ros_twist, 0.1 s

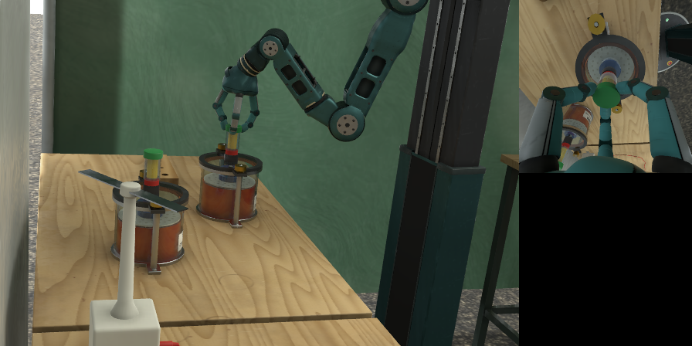R 412 -176 230, 8 -3 -100, -61 79 -7, 33, tips 0 -23 150, 23 13 149, -21 12 150. Base. Camera 1127 1528 660, -41 -87 -28, -91 40 9

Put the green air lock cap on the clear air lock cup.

twist: {linear: {x: 0.001, y: 0.000, z: 0.070}, angular: {x: 0.00, y: 0.00, z: 0.00}}
gripper: {position: 0.018}
thumb: {thumb_x: 0.000, thumb_y: 0.000, thumb_z: 0.000}
index: {index_x: 0.000, index_y: 0.000, index_z: 0.000}
middle: {middle_x: 0.000, middle_y: 0.000, middle_z: 0.000}
cmd_vel: {linear: {x: 0.000, y: 0.000}, angular: {z: 0.00}}
